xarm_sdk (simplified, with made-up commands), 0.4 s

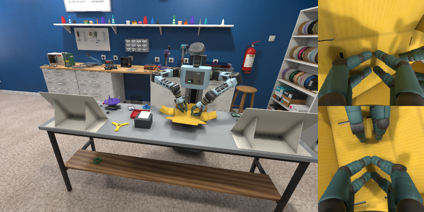R 515 -30 32, 7 47 -88, 99 -16 -1, 0, tips 19 -5 131, 19 7 131, -19 6 131, -19 -7 131. L 525 54 15, 0 -53 -85, 1 -85 53, 3, tips 19 14 131, 19 -6 127, -19 -6 127, -19 12 131. Base. Camera 1760 105 637, -87 -26 -42, -30 95 2
right.set_servo_cartesian([514.7, -29.7, 32.2, -179.6, -28.1, 80.7])
right.set_gripper_position(0)
right.move_thumb(18.7, -5.4, 131.0)
right.move_index(18.6, 6.9, 131.4)
right.move_middle(-18.6, 5.9, 131.3)
right.move_ring(-18.6, -6.5, 130.9)
left.set_servo_cartesian([525.1, 53.9, 14.9, 148.2, 0.1, 0.6])
left.set_gripper_position(26)
left.move_thumb(18.5, 14.1, 131.0)
left.move_index(18.6, -5.5, 126.7)
left.move_middle(-18.6, -6.0, 126.5)
left.move_ring(-18.6, 12.3, 130.7)
base.move(0.0, 0.0, 0.0)

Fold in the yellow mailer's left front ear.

right.set_servo_cartesian([513.0, -29.5, 15.6, -179.6, -28.2, 80.7])
right.move_thumb(18.7, -2.4, 129.1)
right.move_index(18.6, 1.8, 128.4)
right.move_middle(-18.6, 1.0, 128.8)
right.move_ring(-18.6, -1.5, 128.9)
left.set_servo_cartesian([508.0, 108.8, 80.6, 147.2, -9.3, -4.2])
left.set_gripper_position(262)
left.move_thumb(18.5, 24.6, 130.7)
left.move_index(18.6, -24.9, 131.4)
left.move_middle(-18.6, -23.7, 131.1)
left.move_ring(-18.6, 23.6, 131.4)
base.move(0.0, 0.1, 0.0)
